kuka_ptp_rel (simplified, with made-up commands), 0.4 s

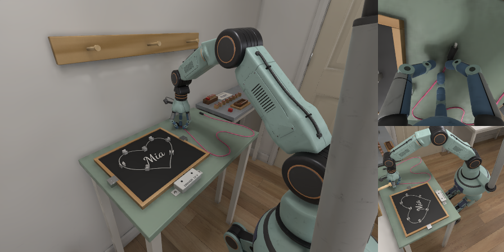R joints 14 34 78 3 55 91, 554 -145 800, 2 -1 -100, -29 -96 0, 23, tips 0 -20 146, 16 9 146, -17 10 146. Torso joints 129. Base. Camera -10 448 1271, 56 -66 -50, -75 -66 3

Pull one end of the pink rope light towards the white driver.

PTP_REL {A1 -0.01, A2 0.33, A3 0.27, A4 0.02, A5 -0.59, A6 -0.03}
GRIP(26.3)
SET_index({index_x 2.4, index_y 1.5, index_z 1.0})
